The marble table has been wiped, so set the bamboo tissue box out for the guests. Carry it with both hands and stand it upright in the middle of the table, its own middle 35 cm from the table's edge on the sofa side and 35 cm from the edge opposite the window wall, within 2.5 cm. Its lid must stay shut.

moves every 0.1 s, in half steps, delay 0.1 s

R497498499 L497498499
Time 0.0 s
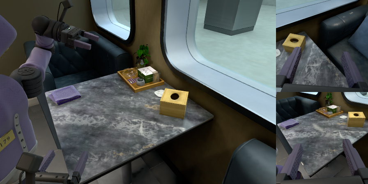C533 R459581319512507599599495489068e408611277 L461547408594529484482504402068e392566454

E492490
R497500499 E473465
E449433
E429406
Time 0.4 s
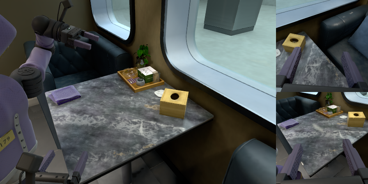C533 R459581319512507599599495489068e408610277 L462547408594529484482504402068e393566454

E422397
E431408
E453438
hold
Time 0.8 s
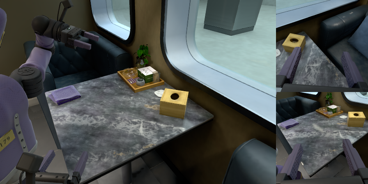C533 R459581319512507599599495489068e408611277 L462547408594529484482504402068e393566454

hold
hold
hold
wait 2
R503498510501504506476 L512510507499496502460
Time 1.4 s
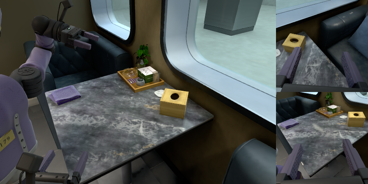C533 R459581319512507599599495489068e408611277 L462547408594529484482504402068e393566454

R509496522503510512500 L529522514498492506460
R518496533506514519500 L549532521496488509460
R522496541508518523500 L563538527493484512460
R524496545508520526500 L567544530492482514460
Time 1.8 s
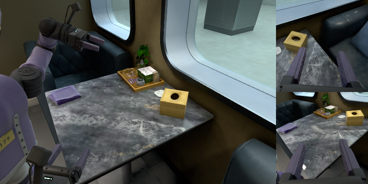C533 R462581325519506598598507481044e409612279 L470552411594534490489501401038e397565454

R524496545509520529500 L569546531493480512469
R524496545509520529500 L569546531493480512500
R525496546510520527500 L569546531492480514500
R525496546508520526500 L569544531493480512500
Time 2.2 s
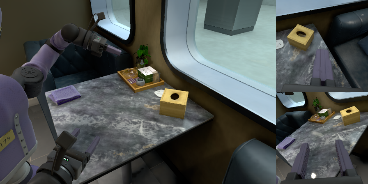C533 R468580335532506595590529468044e411612281 L486562418590543501503495400000e409566453

R524498545507522528500 L570544530493480512500
R522498544509522529500 L569546531492480514500
R522496544509520529500 L569548531494480515500
R524496545507520528500 L569548528495480514500
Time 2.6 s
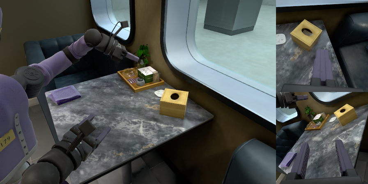C533 R474580346545508589576549457044e415610283 L503573425584553510518490402000e427579448

R524498545507520528500 L570548527493480512500
R522498544510520527500 L569546529493480512500
R522496544510522527500 L566544529495482514500
R520496540507520525500 L561538525493482512500
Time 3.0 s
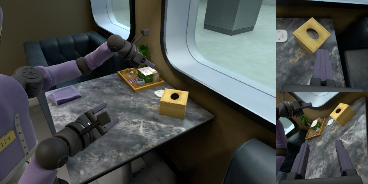C533 R480580356555514582557566451044e422608290 L519583432576563519533488406000e440585438

R517498535506516522500 L552534521494484511500
R511498526505512516500 L539526514497488508500
R507498518503510512500 L527516510499492504500
R501498508 L512508504
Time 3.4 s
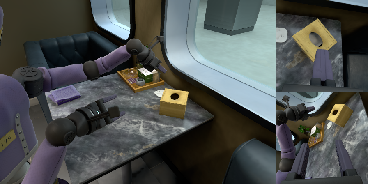C533 R485580364562520575539576448044e426607297 L531591437568569524544488411000e448584429

L500500500500498500500
L496498499
hold
hold
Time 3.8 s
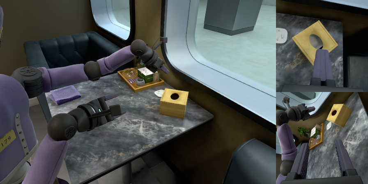C533 R485580364563521575538576448044e426607297 L531591437568570525545488411000e448583429

hold
L492496497
R494498498 L491496496
hold
hold
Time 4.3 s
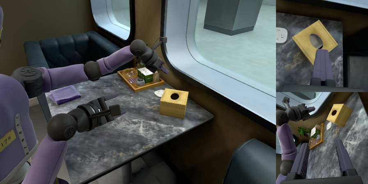C533 R485580364563521575538576448044e426607297 L531591437568570525545488411000e448584429

hold
R497500498 L497500498
R497510498e502516507 L497510498e505508496
R497526498502500501500e504534511 L497526498e507526498
R498542499e506548509 L496540499e507542498
R498550499e504554508 L496550499e506550499
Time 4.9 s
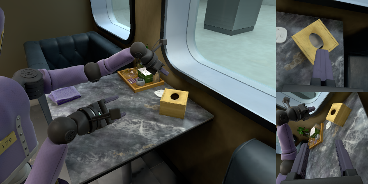C533 R485586364562521575538577448044e426614298 L531597437567570525545488412000e448589430

R498550499e502554507 L497552498500500500500e506548499
R496542499e505546506 L495542496e507542498
R496536499e508542503 L494534498e507540498
R496536499e509542504 L496536499e507540498
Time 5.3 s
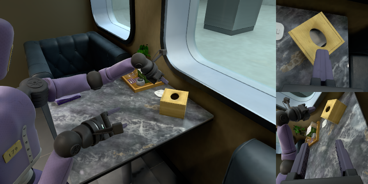C533 R485596364563520575538577448044e427625299 L531608437567570525545488412000e448599431

R497538498e508544506 L496536499e508542499
R496536499e508544506 L496534499e508542499
R496530499e512540507 L496530499e508538499
R496516499e515530506 L494516498e510530497
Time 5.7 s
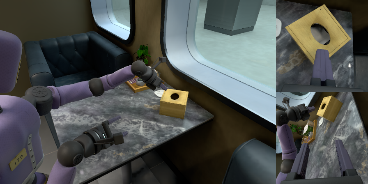C533 R485603364562521575538577448044e429635300 L531615437567570525545488411000e449608432

Re511512506
R496498499498500499500
R496498499 L496498499
hold
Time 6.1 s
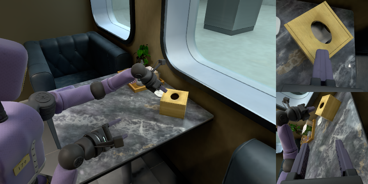C533 R484604364563521575538576447044e430636300 L530616437568570525545488412000e449610432

hold
Re500492490
Re504472461
R496498499e507450438
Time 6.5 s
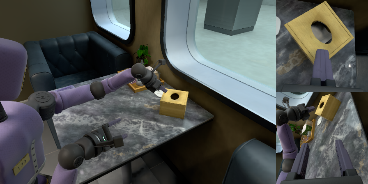C533 R484605364563521575538576447044e430634297 L531616437567570525545488412000e449610432

Re505438436
Re503434445
Re502430454
Re500428460
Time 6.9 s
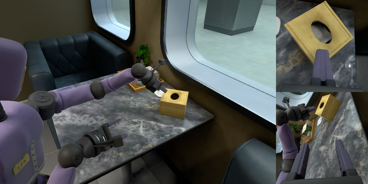C533 R484605364563521575538576447044e431620284 L531616437567570525545488411000e449610432

Re498428469
Re499444482
hold
hold
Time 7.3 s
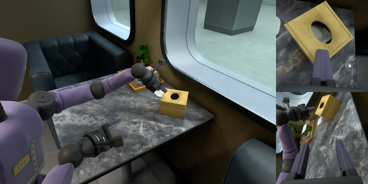C533 R484604364563521575538576448044e430608279 L531616437567570525545488412000e449610432

hold
hold
Le500492500
Le495484506
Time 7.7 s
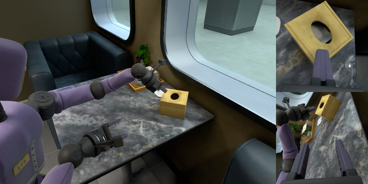C533 R484604364563521575538576447044e430608279 L531616437567570525545488412000e449609433

Le494480508
Le495478506
Le496476505
Le498478503
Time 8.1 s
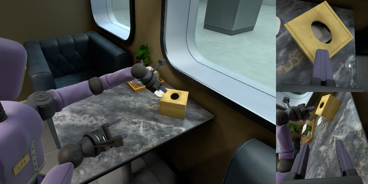C533 R484604364563521575538576447044e430608279 L531616437567570525545488412000e447604435

hold
Le502494497
hold
hold
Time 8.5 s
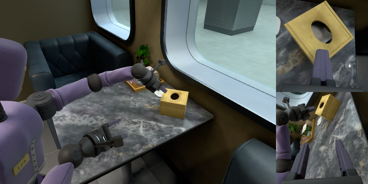C533 R484605364563521575538576447044e430608279 L531616437567570525545488412000e446602436

hold
L512504504
L530512510
R498500499 L545520516
